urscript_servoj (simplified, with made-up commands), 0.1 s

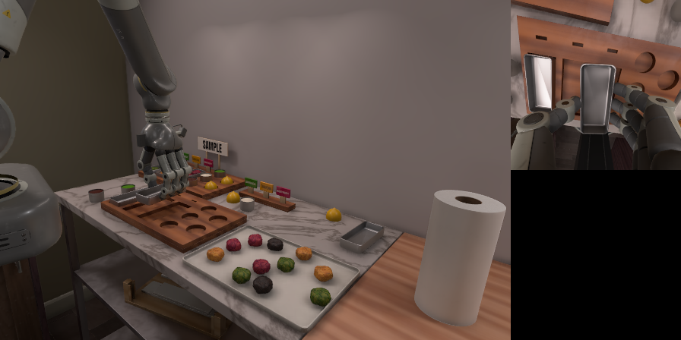R joints -14 20 13 125 -19 41 96, 446 187 89, 0 -1 -100, 30 -95 1, 49, tips 0 -37 175, 30 36 178, 0 36 178, -30 36 178. Torso joints 692. Base. Camera 85 -621 392, 63 73 -28, 76 -65 3
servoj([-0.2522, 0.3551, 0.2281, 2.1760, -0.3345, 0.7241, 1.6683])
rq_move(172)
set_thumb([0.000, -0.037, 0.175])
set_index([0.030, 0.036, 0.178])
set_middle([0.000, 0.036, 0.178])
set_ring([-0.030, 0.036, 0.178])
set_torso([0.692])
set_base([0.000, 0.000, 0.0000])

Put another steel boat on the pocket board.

servoj([-0.2432, 0.3677, 0.1938, 2.2113, -0.3122, 0.6653, 1.7373])
rq_move(197)
set_thumb([0.000, -0.010, 0.167])
set_index([0.030, 0.020, 0.175])
set_middle([0.000, 0.020, 0.175])
set_ring([-0.030, 0.020, 0.175])
